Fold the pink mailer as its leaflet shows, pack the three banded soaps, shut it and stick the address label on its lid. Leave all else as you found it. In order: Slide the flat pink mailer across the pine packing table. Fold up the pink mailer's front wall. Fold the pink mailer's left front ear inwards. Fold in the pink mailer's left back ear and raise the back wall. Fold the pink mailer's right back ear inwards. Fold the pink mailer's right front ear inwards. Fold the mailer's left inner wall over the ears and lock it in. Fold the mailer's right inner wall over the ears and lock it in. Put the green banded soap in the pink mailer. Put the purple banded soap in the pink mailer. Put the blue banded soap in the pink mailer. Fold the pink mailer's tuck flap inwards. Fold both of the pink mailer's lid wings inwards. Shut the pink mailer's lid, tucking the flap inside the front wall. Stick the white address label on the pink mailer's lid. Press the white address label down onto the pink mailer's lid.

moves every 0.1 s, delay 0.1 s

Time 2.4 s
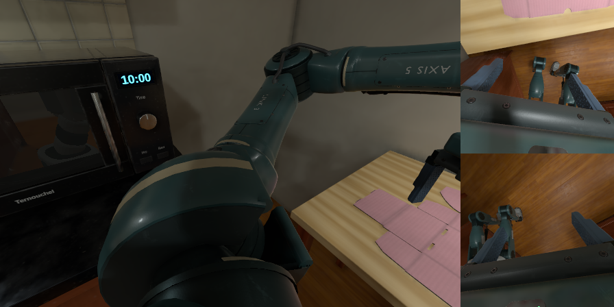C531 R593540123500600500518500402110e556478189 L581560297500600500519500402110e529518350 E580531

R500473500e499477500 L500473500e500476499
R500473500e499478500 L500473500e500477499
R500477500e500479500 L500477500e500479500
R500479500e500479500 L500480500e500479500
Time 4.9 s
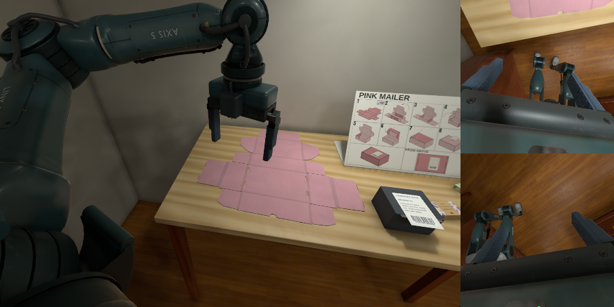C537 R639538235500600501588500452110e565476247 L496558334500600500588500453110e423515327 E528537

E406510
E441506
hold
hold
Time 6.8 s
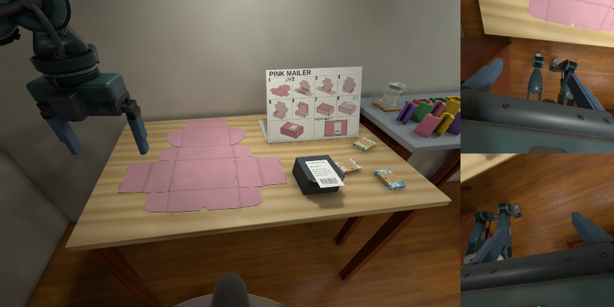C540 R619537301500600500600500500110e548475276 L446557320500600500600500501110e385514278 E500540

B514485536
B507492519
hold
hold
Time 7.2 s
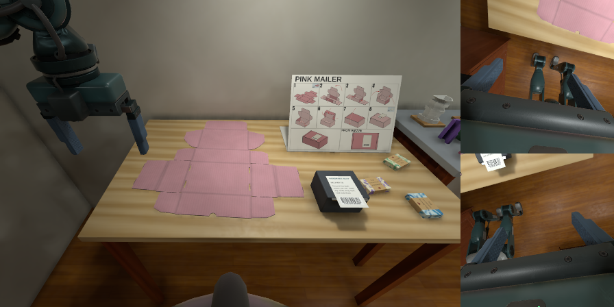C540 R619537301500600500600500500110e548475276 L446557320500600499600500501110e385514278 E500540

hold
hold
hold
hold
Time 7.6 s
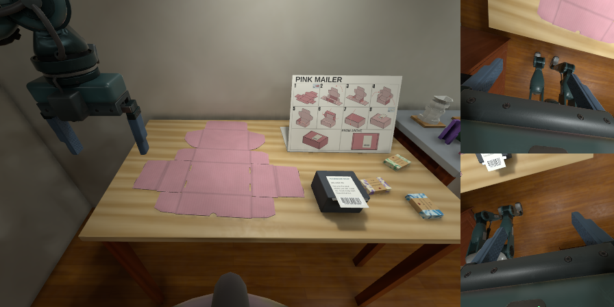C540 R620536301500600500600500500110e548475276 L446557320500600500600500501110e385514279 E500540

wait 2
R501500499
R502500497499500499500
R504501495497501499500
R505501493496501499500e500505508
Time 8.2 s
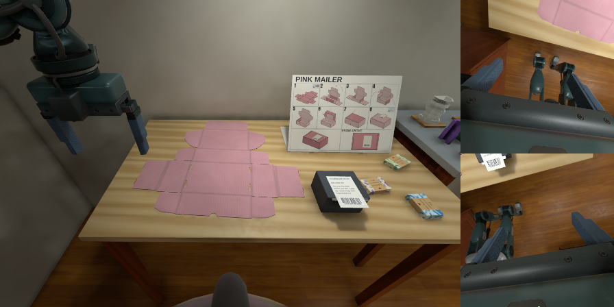C540 R620536300500600500600500500110e548475277 L446557320500600500600500501110e385514279 E500540

R507501491496501498500e500507510
R508500489495501497500e499507510
R508499487494501497500e500508511
R509498486493501497500e500510512
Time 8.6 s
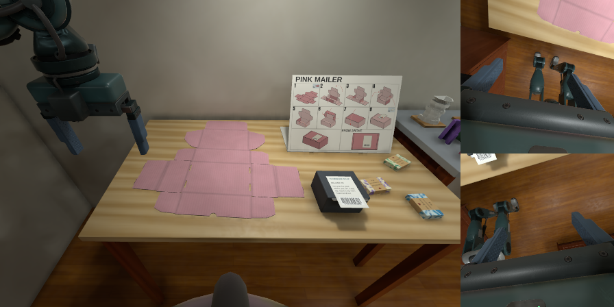C540 R623537296503600493600497498110e548478281 L446557320500600500600500501110e385514279 E500540

R510498484492502497500e500512514
R510497482491502496500e500513516
R510495480490502496500e500515517
R509493479489502495500e499517517
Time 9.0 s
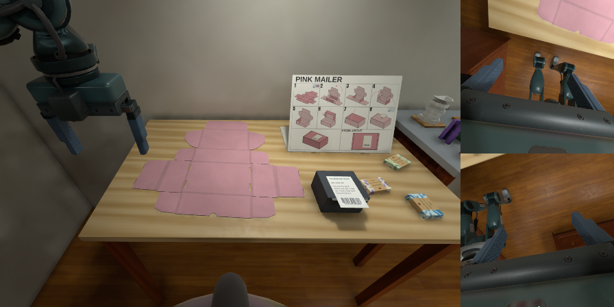C540 R627536290507598483600492496110e548482285 L446557320500600500600500501110e385514278 E500540

R509491479488502495500e500519518
R507488479488502495500e499521519
R506486478487502494500e500523519
R504483479486502494500e499525519
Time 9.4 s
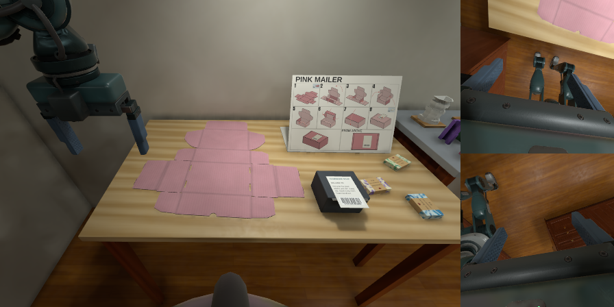C540 R630532281513593466599485495110e548490293 L446557320500600500600500501110e385514278 E500540

R501480481485503494500e499528519
R498477483484503493500e499530519
R494475485483503493500e498533518
R490472488482502493500e498535517
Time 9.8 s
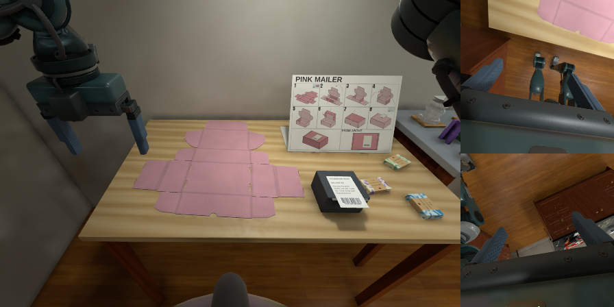C540 R631524272520582447597474496110e547501300 L446557320500600500600500501110e385514278 E500540

R486471492482502492500e498537516
R482470497482503492500e497538514
R478470501481503492500e500542513
R475471505481503491500e501545511
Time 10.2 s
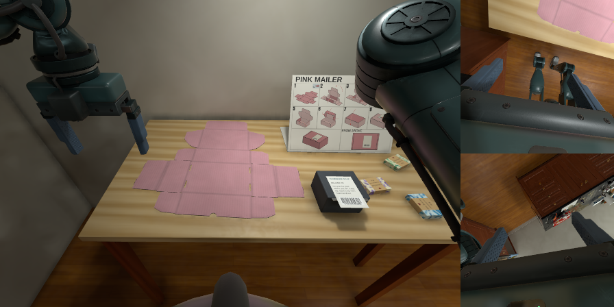C540 R626511269526563427593463501110e546516307 L446557320500600500600500501110e385514279 E500540

R473474508481503490500e500545508
R473477510481503488500e505547506
R476481512480504486500e509551503
R481483512480504483500e516551501
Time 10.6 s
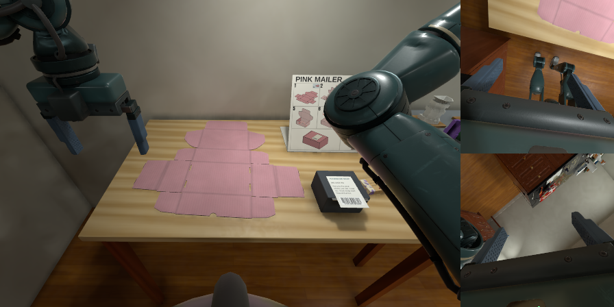C540 R615500272530537412587451509110e547535311 L446557320500600500600500501110e385514279 E500540

R487484511479504480500e523553497
R492484509478504477500e532554493
R495482510476503473500e539555487
R496479513474501469500e545552481
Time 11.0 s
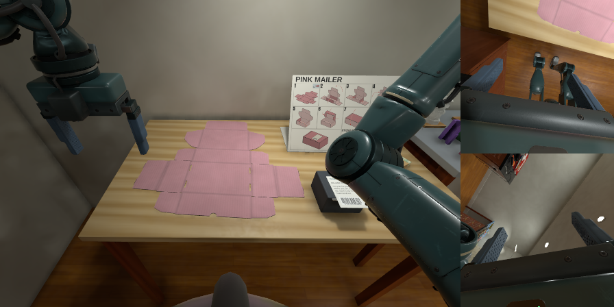C540 R608493277530499405571433523110e556557310 L446557320500600500600500501110e385514279 E500540

R494477518472498467500e550549474
R489478525469495466500e553547466
R481482535466493466500e553542459
R473489546463491466500e553535453
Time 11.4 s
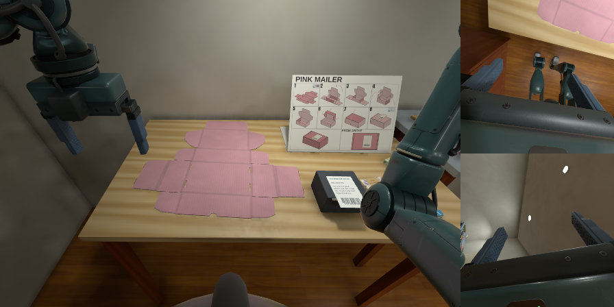C540 R605483284520450416535424554110e576578299 L446557320500600500600500501110e385514278 E500540

R466499555460490468500e553527448
R462511559459490469500e552517446
R461522558460492471500e550506447
R464529551464496473500e548494451
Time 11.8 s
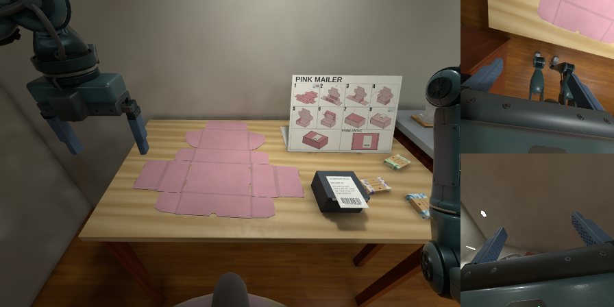C540 R592483306495409459495459591110e597589279 L446557320500600500600500501110e385514278 E500540

R470531541470501474500e546482457
R477527529478505474500e543472463
R484521519485508474500e540464468
R490515512491510473500e536457472
